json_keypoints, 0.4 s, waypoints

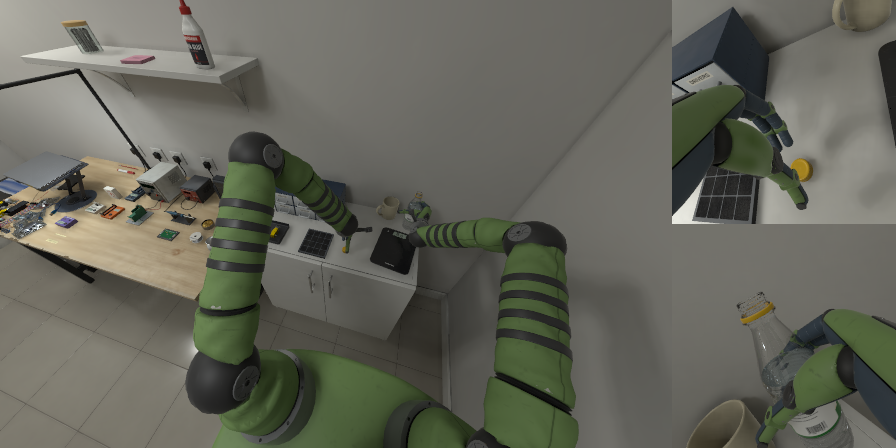R 876 -92 106, 72 49 -49, 63 -75 19, 57, tips 15 -6 145, 23 64 143, 6 67 144. L 624 146 57, -6 -3 -100, -94 -34 7, 53, tips 15 -7 146, 23 -74 144, 6 -75 143. Camera 51 22 841, 64 19 -74, 28 -96 0
{"right": {"points": [789.6, -150.6, 165.3, 852.1, -63.6, 99.0, 900.8, -121.1, 113.8], "thumb": [14.9, -6.2, 145.3], "index": [22.9, 64.0, 143.3], "middle": [6.0, 67.2, 144.2]}, "left": {"points": [632.1, 149.6, 177.0, 590.5, 134.0, 59.8, 658.5, 159.0, 54.8], "thumb": [15.4, -6.9, 145.9], "index": [23.1, -74.4, 143.7], "middle": [5.9, -74.5, 143.4]}}

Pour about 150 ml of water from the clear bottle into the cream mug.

{"right": {"points": [789.7, -151.2, 164.3, 851.5, -63.3, 98.0, 901.2, -122.1, 112.8], "thumb": [14.9, -6.7, 146.6], "index": [22.9, 65.2, 143.3], "middle": [6.0, 68.3, 144.4]}, "left": {"points": [632.0, 149.8, 177.1, 590.3, 134.1, 59.8, 658.6, 159.2, 54.9], "thumb": [15.3, -6.7, 145.7], "index": [23.0, -74.0, 143.8], "middle": [5.9, -74.3, 143.6]}}
